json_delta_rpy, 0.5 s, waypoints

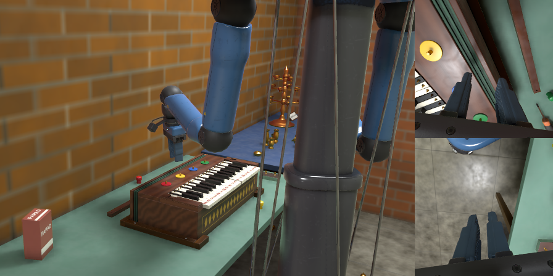R 405 -159 186, 0 0 -100, 24 97 0, 15. L 436 364 168, 9 -9 -99, 90 43 4, 36. Base. Camera -1137 321 677, 96 -4 -27, -3 -100 4

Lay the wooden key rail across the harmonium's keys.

{"right": {"position": {"x": 0.0, "y": 0.0, "z": 0.1}}, "left": {"position": {"x": 28.5, "y": 58.0, "z": -19.6}, "rotation": {"roll": -2.7, "pitch": -0.1, "yaw": 22.0}}, "base": {"forward": -0.1, "left": 0.0, "turn_left": 0.0}}
